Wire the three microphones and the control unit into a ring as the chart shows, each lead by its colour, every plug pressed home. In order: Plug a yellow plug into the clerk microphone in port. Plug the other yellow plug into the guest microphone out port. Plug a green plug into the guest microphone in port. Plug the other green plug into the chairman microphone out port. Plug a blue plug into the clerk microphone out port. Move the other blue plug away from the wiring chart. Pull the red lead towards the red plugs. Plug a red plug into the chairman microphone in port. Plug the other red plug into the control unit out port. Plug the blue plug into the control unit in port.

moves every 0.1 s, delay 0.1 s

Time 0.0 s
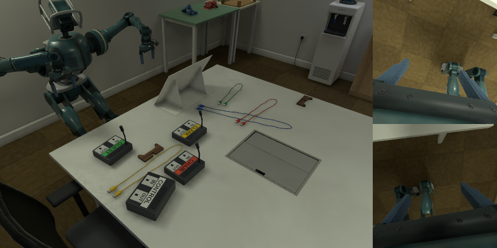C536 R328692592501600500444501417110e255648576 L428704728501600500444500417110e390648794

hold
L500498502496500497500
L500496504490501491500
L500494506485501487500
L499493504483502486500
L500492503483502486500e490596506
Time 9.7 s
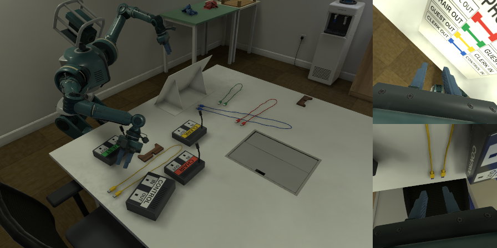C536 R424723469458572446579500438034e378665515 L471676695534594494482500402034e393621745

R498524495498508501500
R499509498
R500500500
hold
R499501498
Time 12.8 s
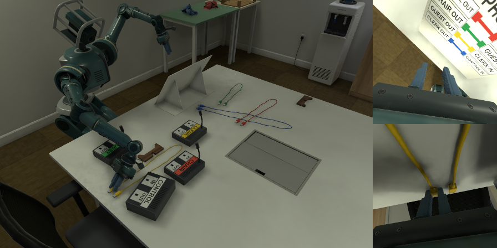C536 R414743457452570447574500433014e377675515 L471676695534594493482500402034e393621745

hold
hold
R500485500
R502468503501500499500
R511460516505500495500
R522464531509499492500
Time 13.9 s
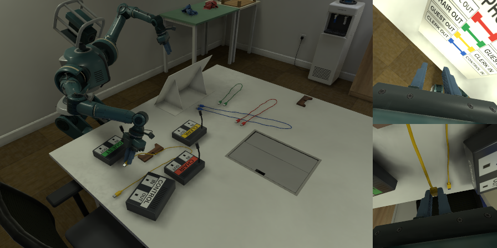C536 R432721481470589466575500434014e375664514 L471676695534594494482500402034e393621745

R538478549515499487500
R538479550515499487500
R539482551515500487500
R540486552515500487500
R540490553516499487500
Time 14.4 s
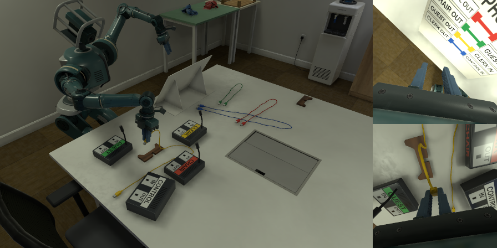C536 R453711507493599492576500434014e381661518 L471676695534594494482500402034e393621745

R540494553516499486500
R541499553516500486500
R542503554516500486500
R541507554516499487500
R541508553516499486500e515511511
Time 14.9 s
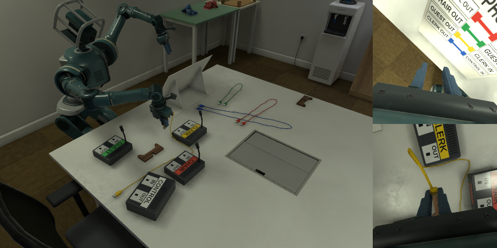C536 R474709535517596520576500435014e389663523 L471676695534594494482500402034e393621745

R541509552516500486500
R541509552516500486500
R540510552516500487500
R539511550515499487500
R535515545513500488500
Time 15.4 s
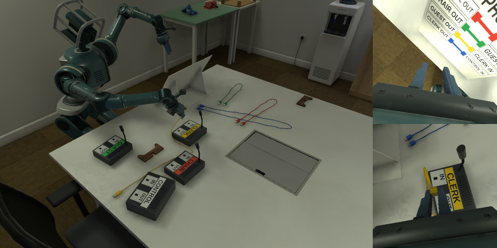C536 R495714563537581546577501436014e398671531 L471676694534594494482500402034e393621745

R523523529509500491500
R511529513
R503521502501500498500
hold
R500501499
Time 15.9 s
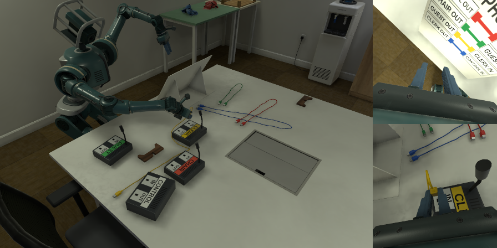C536 R503724573545571555577500436014e404681538 L471676694534594494482500402034e393621745

hold
R500502499
R498506497
R497511494
R497513493
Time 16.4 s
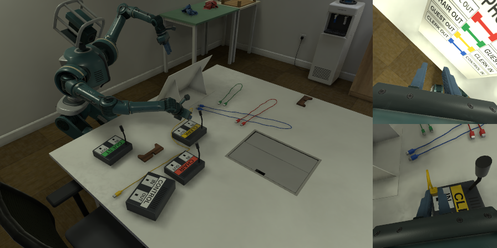C536 R503725572545571554577500436014e403681537 L471676695534594494482500402034e393621745

R498512495
R499510498
R500509499
hold
R500503499
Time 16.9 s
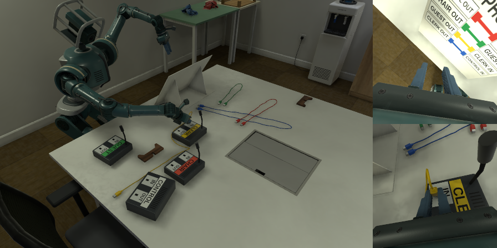C536 R502730571545570555577500436014e402684537 L471676695534594494482500402034e393621745

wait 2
R500507499
R500510499
R500513499
R500514499
R500514499
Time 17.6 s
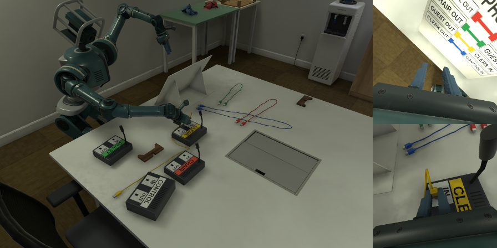C536 R502732571546570555577500436014e402685537 L471676695534594493482500402034e393621745

hold
hold
hold
R500504499
R500500499
hold
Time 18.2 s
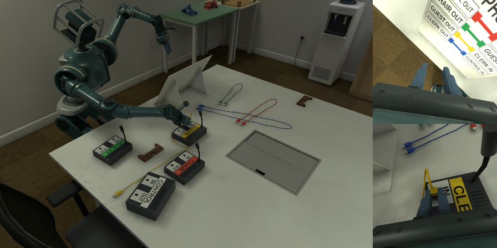C536 R502733571546570555577499436014e402686537 L471676695534594493482500402034e393621745

R500499499
hold
hold
R500500499500500500510
R500500499500500500504
hold
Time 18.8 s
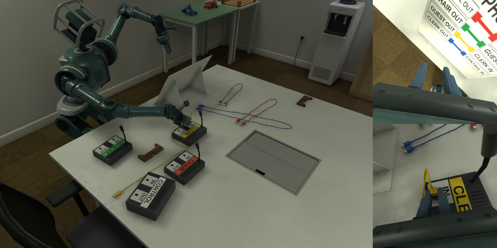C536 R502733570545571554577500436022e403686537 L471676695534594494482500402034e393621745

hold
R500500501500500500514
hold
R500501500
hold
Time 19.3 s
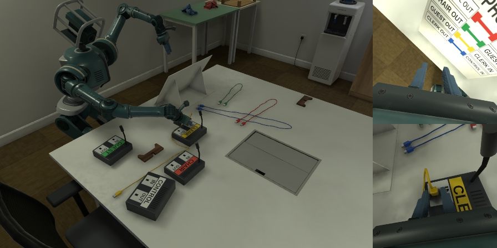C536 R502733571545571554577500436030e403686537 L471676694534594494482500402034e393621745

hold
hold
R494490493
R487478485
R486466482500500500503
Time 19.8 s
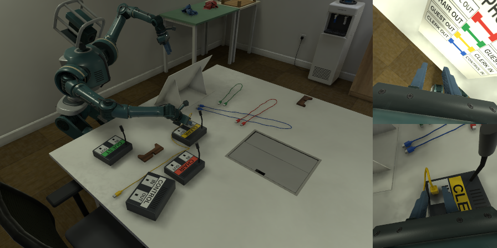C536 R501731569545571554577500436032e402685536 L471676695534594494482500402034e393621745

R488461486
R488456485497499503500
R484455479494499505500
R477460468489498509500
R469470457485497512500
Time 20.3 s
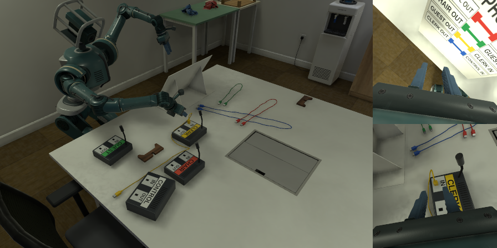C536 R493709559541576550578500437035e396674528 L471676695534594494482500402034e393621745

R464481449482496514500
R462490445481496515500
R461496443480496515500
R461498443479497515500
R460501442479497515500
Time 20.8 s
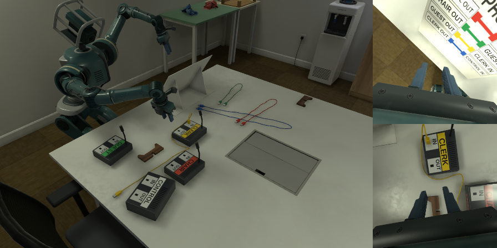C536 R474701532517596524582500442035e391662525 L471676695534594494482500402034e393621745

R461501442479496515500
R461502441478496515500
R461501442478496514500
R461502442478496513500
R462503442478496513500e484494491
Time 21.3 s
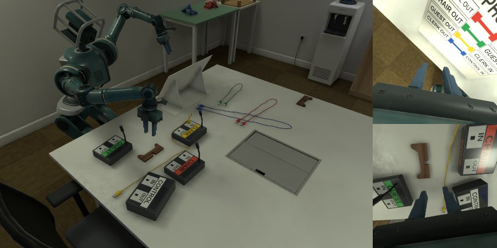C536 R454701502492599487585500448035e385658521 L471676695534594494482500402034e393621745

R462507442478497513500e483498490
R463511444478497512500
R466521448480497511500
R470531453481497510500
R475540459484497509500
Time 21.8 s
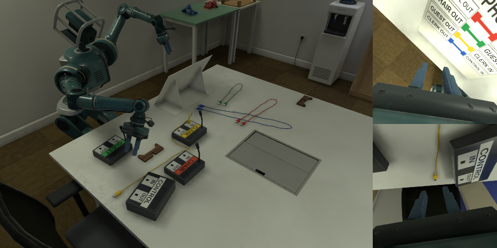C536 R435708473474583451588500453035e376658516 L471676694534594493482500402034e393621745

R479546467487498507500
R486547479491499504500
R493543490495499502500
R498526496
R500509499
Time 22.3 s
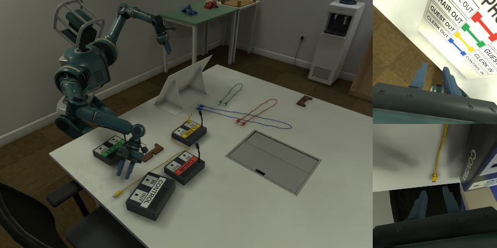C536 R427730461469571436590500456035e374668513 L471676694534594494482500402034e393621745

hold
hold
hold
hold
R495511490500498500500
R491521480500497500496
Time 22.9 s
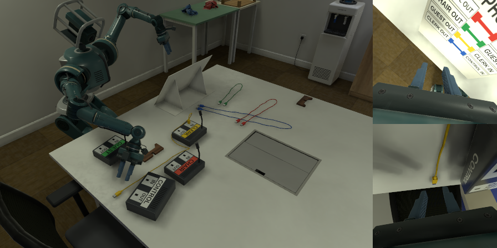C536 R427731461469571437590500456035e374669513 L471676695534594494482500402034e393621745

R489524477500497500500
R492520481500497500492
R494516486
R496513490
R498507495
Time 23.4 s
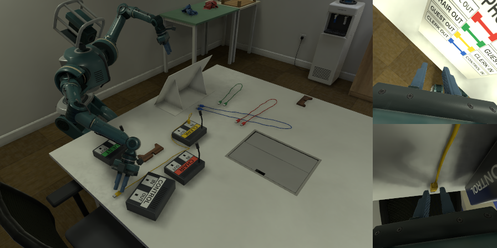C536 R422741451472571435592500460023e373674513 L471676695534594494482500402034e393621745

hold
hold
R500500500500500500491
hold
R500501500
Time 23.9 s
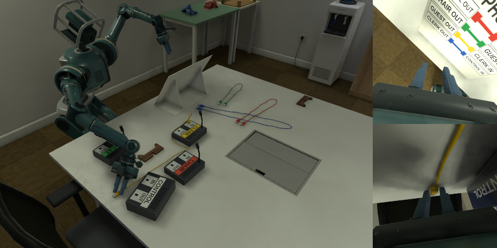C536 R422742450472571435592500460018e373675513 L471676695534594494482500402034e393621745

hold
hold
R500503501
R500506501
R500509500
